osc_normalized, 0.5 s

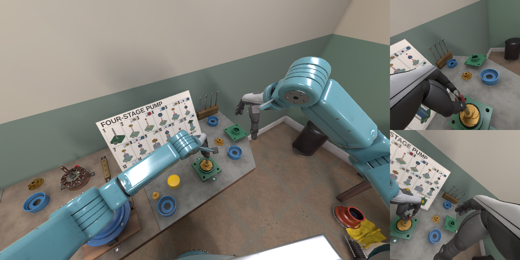R 433 -250 333, 0 0 -100, 100 0 0, 96, tips 15 -12 123, 21 106 124, 4 106 125. L 478 -142 140, -7 -33 -94, -97 25 -1, 9, tips 16 -29 125, 15 -61 126, 6 -44 65. Base. Camera 117 -16 665, 68 -14 -72, -20 -98 0

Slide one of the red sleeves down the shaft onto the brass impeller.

[0.000, 0.000, 0.000, 0.000, 0.000, 0.000, -1.00, 0.000, 0.000, 0.000, 0.000, 0.000, 0.000, 0.000, 0.000, 0.000, 0.002, -0.001, -0.282, 0.000, 0.000, 0.000, 1.00, 0.000, 0.000, 0.000, 0.000, 0.000, 0.000, 0.000, 0.000, 0.000, 0.000, 0.000, 0.000]
